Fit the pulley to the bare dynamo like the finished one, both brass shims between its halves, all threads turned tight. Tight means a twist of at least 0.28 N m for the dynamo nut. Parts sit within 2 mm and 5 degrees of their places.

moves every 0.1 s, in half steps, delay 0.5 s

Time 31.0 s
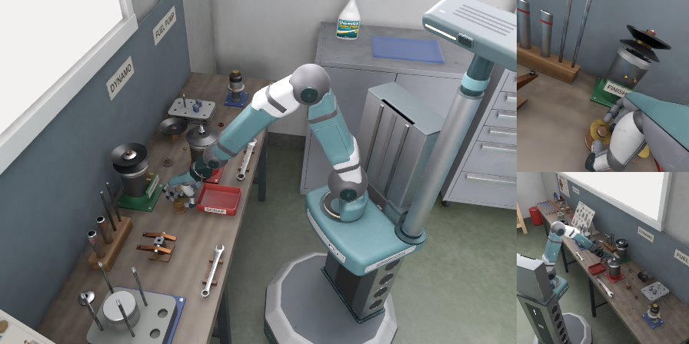C544 R432745467490597476410502544023t516519607i517572608m506544575e526631462

Rt500503499m500500497
R500500500m500500497
R500488500
R500472500
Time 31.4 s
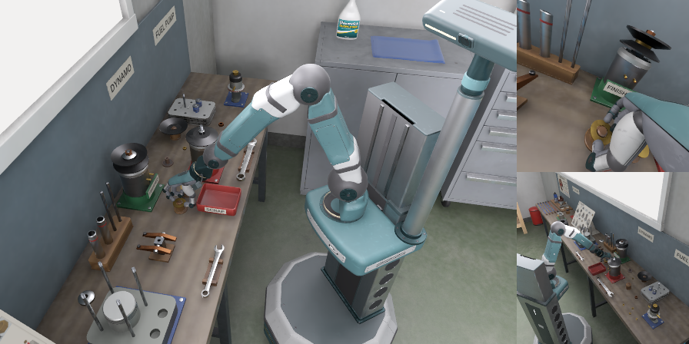C544 R432745467490597476410502544021t517521606i517571607m506544570e526631462

R500452503t500504499i501495499m500500498
R503438509500502500500t500505498i501494498m500501498
R507424519500504500500
R511416531500508500500m500501498
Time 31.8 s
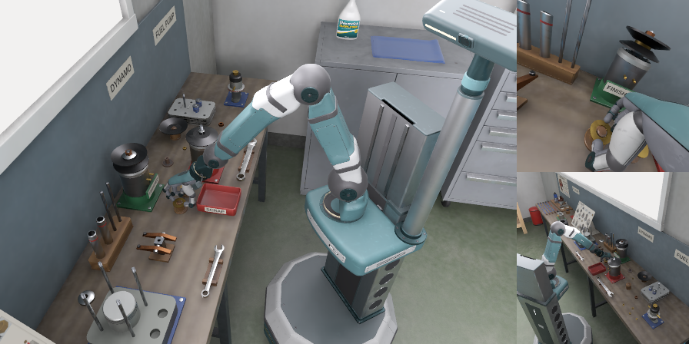C544 R433744467490597476410502544021t517521607i517571608m506544567e527631462

R516416546500510500500
R520420556500512500500
R523426567500516500500
R525432575500518500500
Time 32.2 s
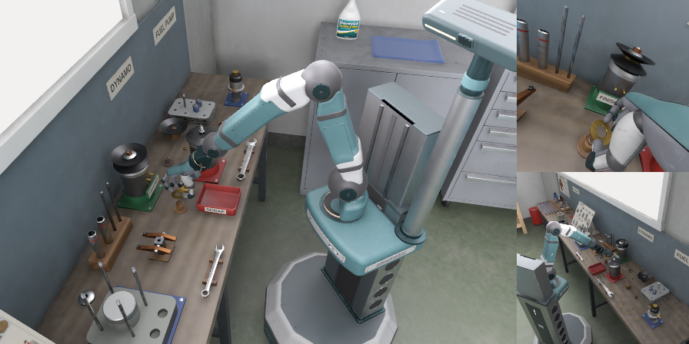C544 R433731469489597476411501546021t517521607i517571608m506545565e536627461

R528440581500518500500
R530448585500520500500
R529456588500520500500
R529466588501520499500
